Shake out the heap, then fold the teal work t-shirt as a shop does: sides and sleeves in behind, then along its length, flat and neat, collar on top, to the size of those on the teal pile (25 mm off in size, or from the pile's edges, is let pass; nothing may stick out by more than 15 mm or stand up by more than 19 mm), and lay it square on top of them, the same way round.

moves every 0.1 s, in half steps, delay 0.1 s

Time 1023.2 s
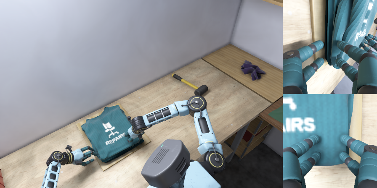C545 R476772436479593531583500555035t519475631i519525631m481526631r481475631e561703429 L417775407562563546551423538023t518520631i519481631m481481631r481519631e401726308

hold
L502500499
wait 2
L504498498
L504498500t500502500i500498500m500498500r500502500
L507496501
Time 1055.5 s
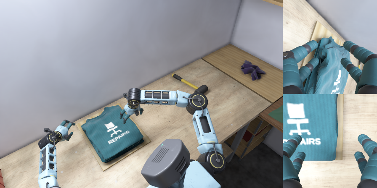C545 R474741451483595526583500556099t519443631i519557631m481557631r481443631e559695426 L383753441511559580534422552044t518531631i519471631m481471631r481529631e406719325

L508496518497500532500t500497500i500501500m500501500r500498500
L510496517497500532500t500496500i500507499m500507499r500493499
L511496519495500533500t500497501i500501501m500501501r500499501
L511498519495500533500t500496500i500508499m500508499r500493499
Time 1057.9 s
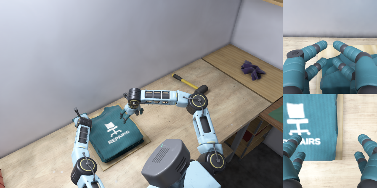C545 R474741451483595526583500556099t519443631i519557631m481557631r481443631e559696426 L392763465462563568584494553008t518513632i519488631m481487631r481513631e430715353

hold
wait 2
L503498492
L503496492
L503496492
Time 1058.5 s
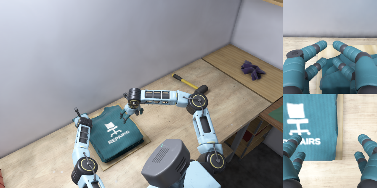C545 R474741451483595526583500556099t519443631i519557631m481557631r481443631e559696426 L392764465461563567584495553008t518512632i519488631m481487631r481513631e430715353

hold
hold
hold
L502502495
L502504495i500501500m500501500r500499500
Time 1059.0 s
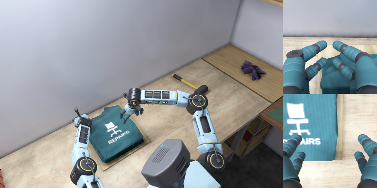C545 R474741451483595526583500556099t519443631i519557631m481557631r481443631e559696426 L392763464461563567584495553008t518512632i519488631m481487631r481513631e430714353

L505508496
L505512496t500498499r500498499
L505516496t500499500m500501500r500499500
L505516496t500499500i500501500r500499500
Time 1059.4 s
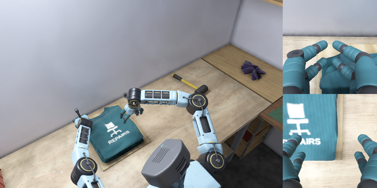C545 R474741451483595526583500556099t519443631i519557631m481557631r481443631e559696426 L392765464461563567584495553007t518512631i519488631m481488631r481512631e430715353

L505514496t500496499i500506498m500506498r500494498
L505512496t500499500i500501500m500501500r500499500
L504512494t500496498i500506498m500505498r500494498
L504510494t500501501i500499501m500499501r500501501
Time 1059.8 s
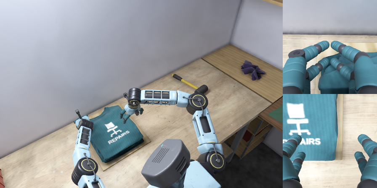C545 R474741451483595526583500556099t519443631i519557631m481557631r481443631e559696426 L392768464461563567584495553002t518509631i519491630m481491630r481509630e430717354

L507508490
L507504486t500502501
L510502482e484494490
L512502479e480492485
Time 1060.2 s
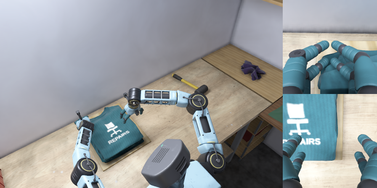C545 R474741451483595526583500556099t519443631i519557631m481557631r481443631e559696426 L393769464461563567584495553003t518510631i519491631m481490631r481509631e430716353

L511502482e483498486
L509504485e488504492
L507508490e494512496
L506510493
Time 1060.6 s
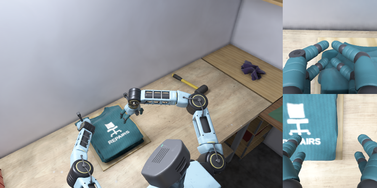C545 R474741451483595526583500556099t519443631i519557631m481557631r481443631e559696426 L394770461461563567584495553003t518510631i519491631m481490631r481509631e426715351

L505510496
L502506495
L502504495
hold
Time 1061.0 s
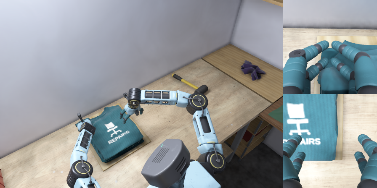C545 R474741451483595526583500556099t519443631i519557631m481557631r481443631e559696426 L395772461461563567584495553003t518510631i519491631m481490631r481509631e426716350

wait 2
L501500497
Lr500501500
hold
L499500498
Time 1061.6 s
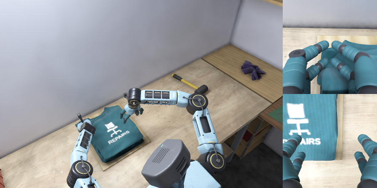C545 R474741451483595526583500556099t519443631i519557631m481557631r481443631e559696426 L395772461461563567584495553003t518510631i519491631m481490631r481509631e426716350

L498500501503500501500
L495500504
L492500506505502502500
L490500507
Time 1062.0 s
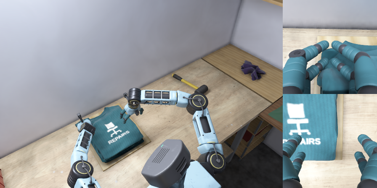C545 R474741451483595526583500556099t519443631i519557631m481557631r481443631e559696426 L394772461461563568584494553003t518510631i519491631m481490631r481510631e426717351

L490500507507502501500
L490500507507500501500
L492500506507500501500
L493502503506500499500
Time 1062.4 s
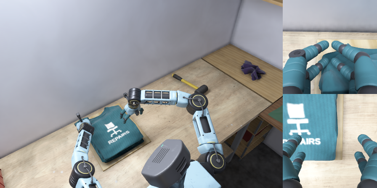C545 R474741451483595526583500556099t519443631i519557631m481557631r481443631e559696426 L392772463462560570585493552003t518510631i519491631m481491631r481510631e427719351

L494500505506502499500
L494500505507502501500
L494500505
L495500503505500502500
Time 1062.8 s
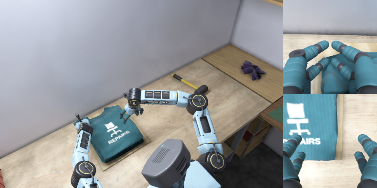C545 R474741451483595526583500556099t519443631i519557631m481557631r481443631e559696426 L391772465462558572585491552003t518510631i519491631m481491631r481510631e428721352

L495500503507500501500m500498501
L495500503
L495500503507502501500m500499500
L496500500m500500499
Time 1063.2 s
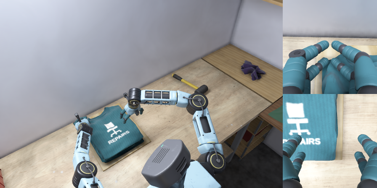C545 R474741451483595526583500556099t519443631i519557631m481557631r481443631e559696426 L390772466462555574585490551003t518510631i519491631m481490631r481510631e429723353

L497500499504500500500m500501500
hold
L501500497503500501500
Lr500500501
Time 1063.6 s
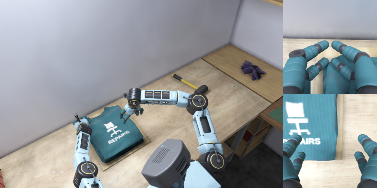C545 R474741451483595526583500556099t519443631i519557631m481557631r481443631e559696426 L389772467462554576586489550003t518510631i519491631m481490631r481510631e430724353

hold
hold
L501498497
R500500500499500503500t500501500i500499500m500499500r500501500 L501496497i500499500m500499500
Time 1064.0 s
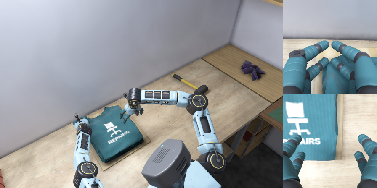C545 R474741451483595526583500556099t519443631i519557631m481557631r481443631e559696426 L389772467463553576586489550003t518510631i519491631m481490631r481509631e429724353

R501500502497500503500 L501494497
R502500504495500504500 L502490495i500499500r500502500
R503502507496498506500t500504501i500493501m500493501r500507501 L502486495
R504502509494498507500t500501500i500499500m500499500r500501500 L503482492t500501500i500499500m500499500r500503500
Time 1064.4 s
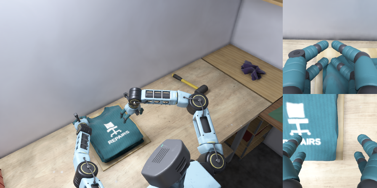C545 R474742452482595525583502556097t519444631i519557631m481556631r481444631e560696426 L389772467462553576586489550004t518510631i519490631m481490631r481510632e429724353

R505502511493498510500t500504501i500494501m500494501r500506501 L503478492r500501500
R505502515490498511500t500499500i500501500m500501500r500499500 L503476492t500502500i500498500m500498500r500501500
R504504518489498514500t500503500i500495500m500495500r500505500 L502474490
R503504521489498514500t500501499i500500499m500501499r500499499 L504474489t500502500i500498500m500498500r500502500
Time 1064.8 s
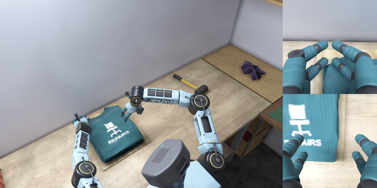C545 R475742454477595521582508556090t519446632i519552632m481552632r481448632e562698427 L389769467462553576586489550006t518511631i519489631m481489631r481512631e428721352

R501504522487500515500t500504500i500494500m500494500r500506500 L504474489501500497500
R499504522484502514500t500501499i500501499m500501499r500499499 L503474488503500492500t500503500i500497500m500497500r500503500
R499506522483506515500t500503500i500495500m500495500r500505500 L500474485502498486500
R498506525483510515500t500499500i500500499m500500499r500500499 L499474483504496480500t500504500i500496500m500496500r500503500
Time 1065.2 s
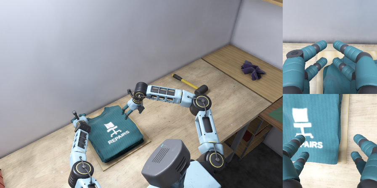C545 R475743458469594513581519556084t519449631i519549632m481549632r481451632e565701428 L389764466463553576586488550010t518513631i519487631m481487631r481514632e426718350

R497504528481512515500t500501500i500501500m500501500r500499500 L495474480505496478500
R495504528481514515500i500499500m500499500r500501500 L495474476505496478500t500503500i500496500m500496500r500504500
R494504531479514516500t500502500i500501500m500501500r500499500 L492474473505496478500
R492506530481514515500t499500500i500499500m500499500r500501500 L490474469504496476500t500503500i500496500m500496500r500504500
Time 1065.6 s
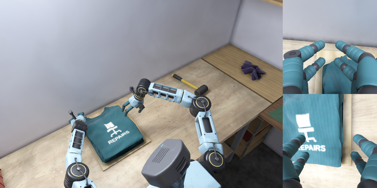C545 R474744462461592505582532548083t519450631i519549631m481549631r481451631e565704429 L388760464468555577582477552018t518517631i519483631m481483632r481517632e422715347

R492506530481512515500t500504500i500494500m500494500r500506500 L490474469504496476500
R493506532481514515500t500503500i500498500m500497500r500503500 L489478467504496476500t500504500i500497500m500497500r500503500
R493504534479514516500t500506500i500491500m500491500r500509500 L489480467505496478500
R493506534479514516500t500502500i500499500m500499500r500501500 L489480466505496478500t500503500i500497500m500497500r500504500
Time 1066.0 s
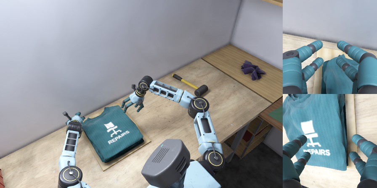C545 R472745468453588498582544537077t518453631i519546631m481546631r481454631e563708430 L386757459473558577577465553025t518521631i519479631m481479632r481520632e417713342

R493506532479514516500t500503500i500494500m500495500r500505500 L491482467505496478500
R494508531481514515500t500501500i500501500m500501500r500499500 L491486467504496476500t500503500i500496500m500496500r500504500
R496508530483514515500 L492490468506496475500
R496508530485514516500t500501500i500501500m500501500r500499500 L493494470505498473500t500504500i500496500m500496500r500503500
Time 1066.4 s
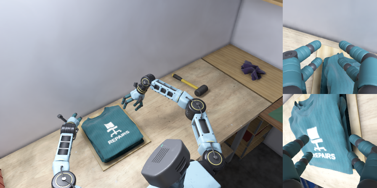C545 R471746474445583491580556524069t518456631i519542631m481542631r481458631e560711430 L384754454479558578570453554031t518524631i519476632m481476632r481524632e413712336

R498508529488514517500 L496496473505498472500r500502499
R498508529492514517500i500499500m500499500r500501500 L496496473504500470500t500503499i500497499m500497499r500503499
R500508529497514517500t500504500i500493500m500493500r500507500 L496498473503500468500t500502500
R502508528501516517500t501500500i500499500m500499500r500501500 L496498473503500468500t500503500i500497500m500497500r500504500
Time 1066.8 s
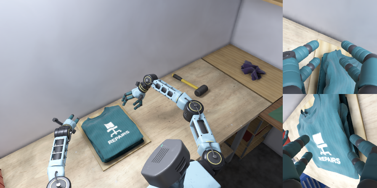C545 R470747479437577489576564513070t518457631i519543631m481543631r481457631e558714430 L383753450487559579561442554039t518528631i519473631m481473632r481527631e410714332

R502508528501516517500t500505500i500493500m500493500r500507500 L496500473503500468500
R504510529499516518500t500501500i500499500m500499500r500501500 L499498474503500468500t500503500i500496500m500496500r500504500
R504510529499514516500i500501500m500501500r500499500 L499498474502502466500
R504512529499514516500t500501500i500501500m500501500r500499500 L500498476502502466500t500503500i500496500m500496500r500503500
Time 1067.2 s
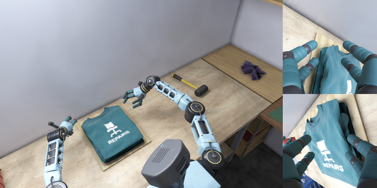C545 R470748485429570495570571507061t519460631i519538631m481538631r481462631e560717431 L382753446498560580549431553044t518531631i519470631m481470631r481531631e408717328

R504512529499516518500t500501500i500501500 L500500476502500466500
R504514529499516518500i500499500m500499500r500501500 L499500474503500468500t500503500i500497500m500497500r500503500
R506512528501516517500t500504499i500493499m500493499r500507499 L501500473503500468500
R505512526500514515500t500501500i500499500m500499500r500501500 L502498475502500471500t500503500i500497500m500497500r500503500
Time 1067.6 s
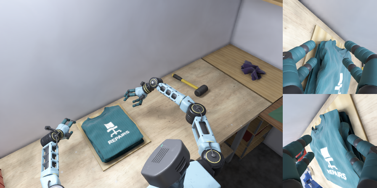C545 R470751490422563500563578501062t519461631i519539631m481539631r481461631e562721431 L382753443510558581535422552051t518533631i519466631m481466631r481533631e406720327

R506510523500512513500t500504500i500494500m500494500r500506500 L503498479501500473500i500498500m500498500
R507508519499510512500t500500501i500502500m500502500r500498500 L501498482503500477500t500502500i500498500m500498500r500502500
R505506515501510511500 L502500486502500481500
R505506511t500499500 L503500488502500486500
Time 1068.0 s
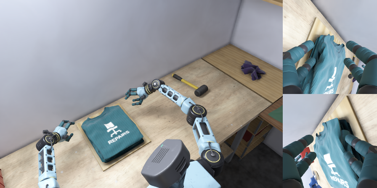C545 R471752495418557506556582496054t519464631i519535631m481535631r481465631e563724431 L382753439519555581522417551056t518536631i519464631m481464631r481536631e406722325

R503504507501506506500r500499500 L504500489499500489500
L503498492501500493500
hold
hold
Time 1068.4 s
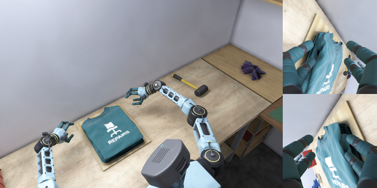C545 R471753497416553509553585494058t519463631i519537631m481537631r481463631e564725431 L382753438523553581515415551057t518537631i519464631m481464631r481536631e406724324

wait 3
L504500498
hold
hold
R498498496 L505498502
R492498493t500501500i500498500m500498500r500502500 L510498507t500499500m500501500
R483498488500502500500i500499500m500499500r500501500 L517498514
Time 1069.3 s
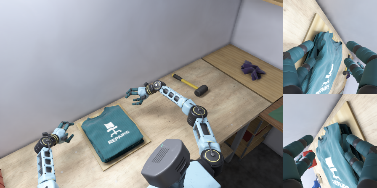C545 R471753497416553509553585494058t519463631i519537631m481537631r481463631e564725431 L383754438523553582515415551057t518537631i519464631m481464631r481536631e406724324

R474500481r500501500 L525498521500498500500i500501500r500499500
R462500475t500504500i500493500m500493500r500507500 L536498530500496500500t500496499i500507499m500507499r500493499
R453500469500502500500t500503500i500497500m500497500r500503500 L543498537498494501500t500497500i500503500m500503500r500497500
R447500465500504500500t500506499i500492499m500492499r500508499 L550498543498494501500t500495499i500508499m500508499r500492499
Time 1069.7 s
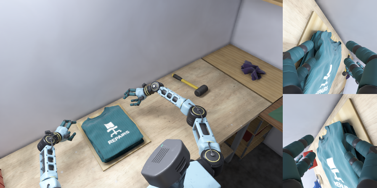C545 R467753495416553510553585493055t519465631i519535631m481535631r481465631e563725431 L386754441523553582514415551054t518535631i519465631m481465631r481535631e407724326

R442500465t500501500i500499500m500499500r500501500 L552500547498494501500t500500501i500500501m500501500r500500501
R442502465500504500500t500501500 L552500547500494500500t500496500i500506500m500506500r500494500
R446504468502504499500i500500501m500500501r500501500 L549502544500494500500t500499500i500500501m500501500r500500501
R450504468502504499500t500504499i500494499m500494499r500506499 L545502541500494500500t500496499i500506499m500506499r500494499
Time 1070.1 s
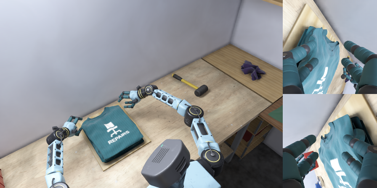C545 R457754490416553511553585492047t519468631i519531631m481531631r481469631e559725430 L394754449520554582513416552046t518532631i519469631m481470631r481530631e409722331

R455504470500506500500t500503500i500498500m500498500r500502500 L541502536500492500500t500499500i500501500m500501500r500499500
R459504473t500505499i500493499m500493499r500507499 L537500532500492500500i500499500m500499500r500501500
R465506476499504498500t500502501i500499501m500499501r500500501e469490494 L532502527500492500500i500501500m500499500r500500501
R471506480501504497500t500503500i500495500m500495500r500505500 L528502522500494500500t500496499i500506499m500505499r500494499e518490525
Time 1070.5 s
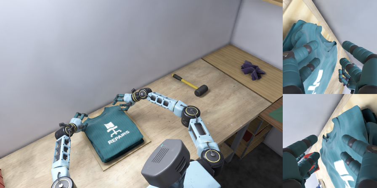C545 R449755486417554514553584491040t519472631i519528631m481528631r481473630e555724430 L401754456517554583510416553041t518529631i519472631m481473630r481528631e412722336

R480506485502504499500t500499501i500500501m500500501r500499501 L523504516498494501500t500497500i500502500m500501500r500498500
R485506487500504500500t500501500i500501500m500501500 L516504510498494501500t500496500i500506499m500506500r500494499
R494506492 L511504504t500500501i500498501m500498501r500502501
R497508495 L506506499m500498501
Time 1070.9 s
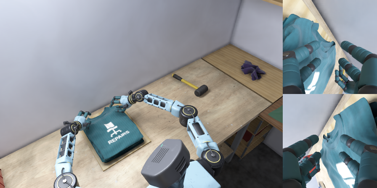C545 R445756483417554515553584490036t519473631i519525631m481525631r481474631e552723429 L405755460514555583509416554035t518526631i519475631m481475630r481525631e414720339

R500512496 L504510498500498500500
R501514497 L503514497
R503516497 L503518497
R503518497 L503520497
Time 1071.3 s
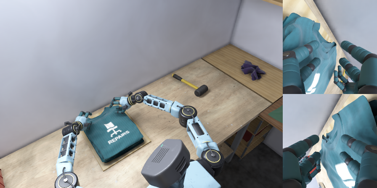C545 R444758483417554516553584489037t519474631i519527631m481527631r481474631e552723429 L405757460512555583508416554037t518527631i519474631m481474631r481526631e415720339

R503522497 L503522497
R503522497 L503524497
R503524497 L503526497
R503524497 L502528495
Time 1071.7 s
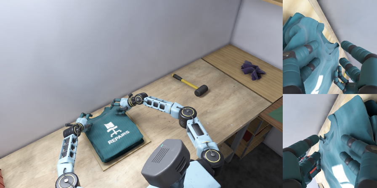C545 R444762483417554516553584489037t519474631i519527631m481527631r481474631e552725429 L405761460512555583508416554037t518527631i519474631m481474631r481527632e415722340

R501524497 L500528496
R500520496 L501524497
R500516496 L501520497
R501512497 L503514497
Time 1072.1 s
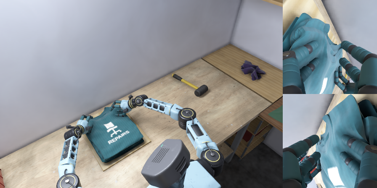C545 R444766483417554516553584489037t519474631i519527631m481527631r481474631e551728429 L405766460512555583508416554037t518527631i519474631m481474631r481527632e415725340

R501508497 L503508497
hold
Lm500497501
Lm500496501
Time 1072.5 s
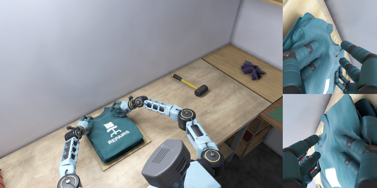C545 R444768483417554516553584490035t519474631i519525631m481526631r481474631e551729428 L405767460512555583508416554037t518527631i519474631m481476631r481527632e416726340

Ri500502501 Lm500495501
Ri500503501 Li500499500
Lm500494501
R502498499 Li500499499m500494500
R502496499m500501501 L501498497i500498499m500494500
R502492499i500503500 L501494497m500494501
R501486497500502500500 L501488497i500498500m500494501
R501478497 L501482497m500494501
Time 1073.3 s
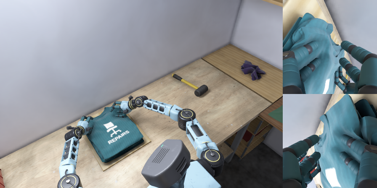C545 R444768483418554516553584489036t519474631i519526631m481526631r481474631e551728428 L405767460512555583508416554037t518527631i519474630m481474631r481527632e416725340

R501472497 L501474497
R503468497i500499500 L503470497
R502466495m500500499 L502468495i500500501
R502470495 L502470495m500499500
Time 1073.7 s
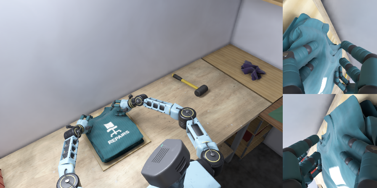C545 R444764483418554516553584489038t519474631i519528631m481527632r481474631e551726429 L405764460512555583508416554038t518527631i519473630m481470631r481527632e415724340

R503476497502498499500 L502474495503502501500m500503500
R505480491502494499500 L507478492503508501500i500501500m500504500
R512484483500490500500 L516482486500514500500
R519486469500486500500 L528484474500518500500
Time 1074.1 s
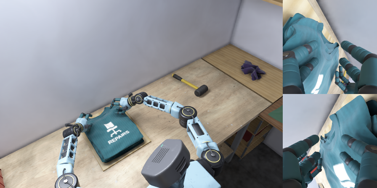C545 R444760483418555516554584490037t519474631i519527631m481527631r481474631e552724429 L405760460513554583509416554038t518527631i519473631m481471632r481527632e414722339

R525488458500484500500 L539486465500520500500
R529488449500482500500 L544486458500520500500
R530490446500482500500 L547486454500522500500
R530492451500482500500 L546488457500522500500
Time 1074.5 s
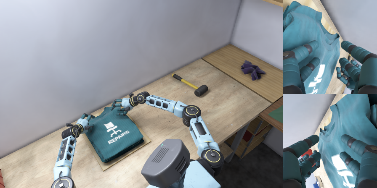C545 R448758477417555509554584494037t519474631i519527631m481527631r481474631e558723430 L410758455522555581514416553037t518527631i519473631m481473632r481527632e411721334

R527494457500482500500 L540490462502522499500
R520496467498484501500 L530494473500520500500
R512500479498488501500 L518498483500516500500
R504502489498492501500 L509504491499510498500
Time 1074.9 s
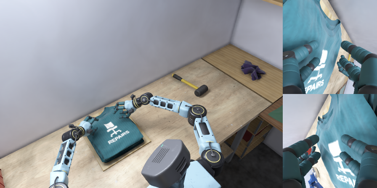C545 R452757470416555501555584500037t519474631i519527631m481527631r481474631e565724431 L417756449531554578521416550037t518527631i519473631m481473632r481527632e408721329

R502508495 L504508494
R501512497 L503512497
R501518497 L501516497
R501522497 L501524497
